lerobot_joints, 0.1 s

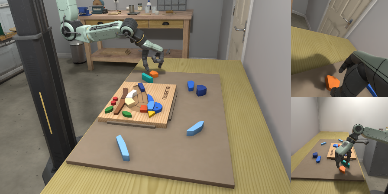R joints 27 -5 106 28 -73 -47, 504 -98 72, 4 1 -100, 95 32 4, 33, tips 20 20 149, 19 92 150, 8 52 90, -13 49 80. Torso joints 823. Base. Camera 390 -1269 509, 5 88 -47, 100 -7 -4
{"j1.pos": 27.5, "j2.pos": -5.1, "j3.pos": 106.0, "j4.pos": 28.4, "j5.pos": -73.5, "j6.pos": -47.5, "grip.pos": 29, "thumb_x.pos": 19.7, "thumb_y.pos": 19.8, "thumb_z.pos": 148.5, "index_x.pos": 19.4, "index_y.pos": 92.1, "index_z.pos": 150.2, "middle_x.pos": 8.0, "middle_y.pos": 52.1, "middle_z.pos": 89.7, "ring_x.pos": -13.4, "ring_y.pos": 48.7, "ring_z.pos": 80.0, "t1.pos": 823.3, "forward.pos": 0.0, "left.pos": 0.0, "turn_left.pos": 0.0}

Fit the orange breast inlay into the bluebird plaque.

{"j1.pos": 27.7, "j2.pos": -5.2, "j3.pos": 104.2, "j4.pos": 28.8, "j5.pos": -71.9, "j6.pos": -48.6, "grip.pos": 29, "thumb_x.pos": 19.7, "thumb_y.pos": 19.6, "thumb_z.pos": 148.6, "index_x.pos": 19.8, "index_y.pos": 92.1, "index_z.pos": 150.1, "middle_x.pos": 8.0, "middle_y.pos": 52.1, "middle_z.pos": 90.0, "ring_x.pos": -13.4, "ring_y.pos": 48.7, "ring_z.pos": 80.3, "t1.pos": 823.3, "forward.pos": 0.1, "left.pos": 0.0, "turn_left.pos": 0.0}
